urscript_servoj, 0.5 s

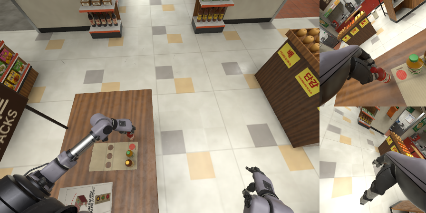R joints -12 20 113 15 -63 8, 423 -355 198, 0 0 -100, 100 0 0, 96, tips 15 -12 123, 26 105 124, 5 106 125, -16 106 122, -40 102 103. L joints -21 32 112 55 -60 -46, 333 326 144, 0 1 -100, -64 77 1, 13, tips 15 -32 124, 22 -61 125, 5 -60 125, -12 -42 56, -28 -40 51. Torso joints 686. Base. Head 30 62. Camera 216 32 960, 41 23 -88, 50 -87 0
servoj([-0.2057, 0.3447, 1.9638, 0.2540, -1.0963, 0.1454]) # right
rq_move(0) # right
set_thumb([0.015, -0.012, 0.123]) # right
set_index([0.026, 0.105, 0.124]) # right
set_middle([0.005, 0.106, 0.125]) # right
set_ring([-0.016, 0.106, 0.122]) # right
set_little([-0.040, 0.102, 0.103]) # right
servoj([-0.3682, 0.5551, 1.9515, 0.9565, -1.0464, -0.8065]) # left
rq_move(220) # left
set_thumb([0.015, -0.032, 0.124]) # left
set_index([0.022, -0.061, 0.125]) # left
set_middle([0.005, -0.060, 0.125]) # left
set_ring([-0.012, -0.042, 0.056]) # left
set_little([-0.028, -0.040, 0.051]) # left
set_torso([0.686])
set_base([0.000, 0.000, 0.0000])
set_head([0.5222, 1.0807])

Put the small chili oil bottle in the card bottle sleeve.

servoj([-0.2052, 0.3420, 1.9634, 0.2514, -1.0960, 0.1444]) # right
servoj([-0.4681, 0.4955, 2.0002, 0.9560, -1.0675, -0.9629]) # left
rq_move(255) # left
set_thumb([0.017, -0.048, 0.119]) # left
set_index([0.021, -0.053, 0.123]) # left
set_middle([0.005, -0.051, 0.122]) # left
set_ring([-0.012, -0.043, 0.056]) # left
set_little([-0.027, -0.039, 0.052]) # left
